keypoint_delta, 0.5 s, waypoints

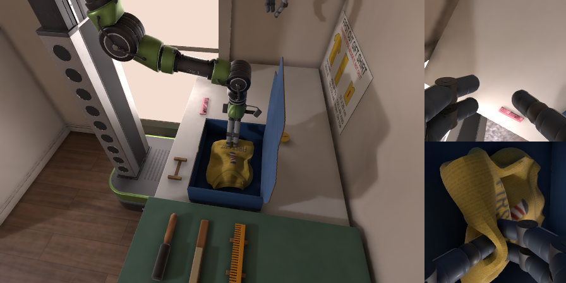R 61 650 545, -10 82 -57, -14 -58 -80, 0, tips 0 -7 141, 12 8 144, -12 10 145. L 238 398 1014, -14 99 0, 34 5 -94, 30, tips 0 24 146, 12 -23 147, -12 -22 146. Base. Camera 730, -1 76 65, 100 2 0

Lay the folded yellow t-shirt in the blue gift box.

R501510506504506511504508510t500516491i500486493m500484493 L500500500501500495498500504t500500500i500499500m500500500 B500500500
